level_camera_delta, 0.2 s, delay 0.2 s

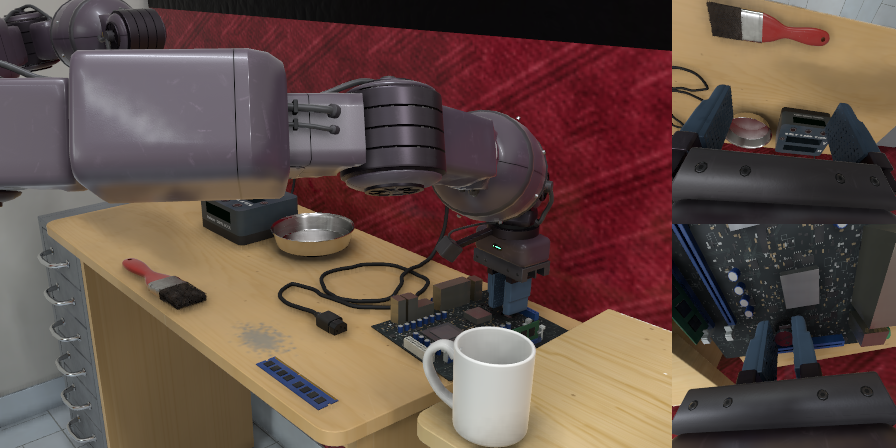R 235 457 944, 0 100 0, -53 0 85, 18. L -297 271 1119, 0 100 0, -62 0 78, 94. Camera 488, -1 34 94, 100 2 0

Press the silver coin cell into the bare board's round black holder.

R500503500500500500498 L500500500
